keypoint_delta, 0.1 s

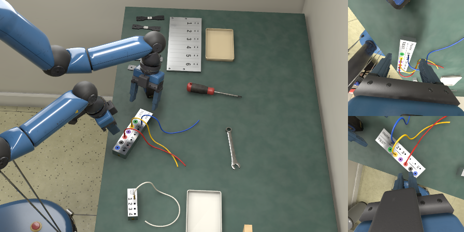R -170 1512 1163, 31 94 16, 45 0 -89, 16. L -74 1515 1279, -16 93 -32, 90 0 -44, 74. Camera 1610, 1 78 63, 100 -2 0

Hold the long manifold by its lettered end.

R500519500500501500500501500 L500519500500501500500501500
